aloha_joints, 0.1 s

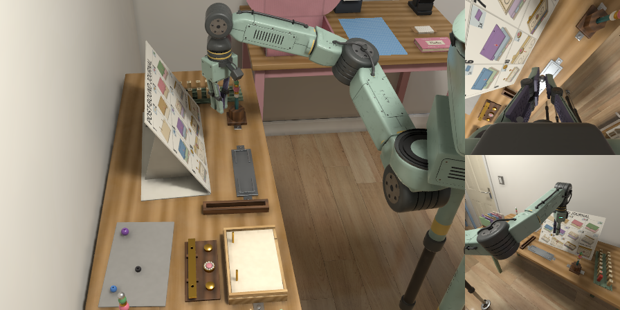R joints 65 108 -79 78 106 -105 51, 742 -228 987, 0 1 -100, -57 -82 0, 11. Torso joints 599. Base. Camera 397 853 1760, 21 -73 -65, -96 -27 0
[1.135, 1.881, -1.371, 1.353, 1.847, -1.825, 0.895, 0.09, 0.599, 0.000, 0.000, 0.000]

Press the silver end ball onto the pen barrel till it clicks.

[1.123, 1.877, -1.400, 1.170, 1.793, -1.840, 0.712, 0.00, 0.599, 0.000, 0.000, 0.000]
